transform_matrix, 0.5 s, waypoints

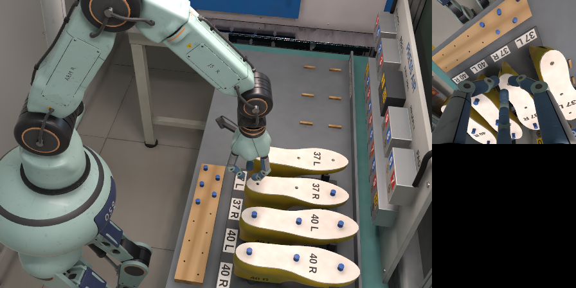R 430 63 190, 0 0 -100, 87 49 0, 19, tips 0 -18 146, 15 8 147, -15 9 147. Base. Camera 473 -718 1137, -11 67 -74, 99 16 0
matrix: -0.495 0.869 0.004 0.430 0.869 0.495 0.001 0.063 -0.001 0.004 -1.000 0.190; gripper: 0.019; thumb: 0.000 -0.018 0.146; index: 0.015 0.008 0.147; middle: -0.015 0.009 0.147
base: 0.000 0.000 0.000

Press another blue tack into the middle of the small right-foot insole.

matrix: -0.494 0.869 -0.005 0.327 0.869 0.494 0.001 0.066 0.004 -0.004 -1.000 0.147; gripper: 0.020; thumb: 0.000 -0.017 0.147
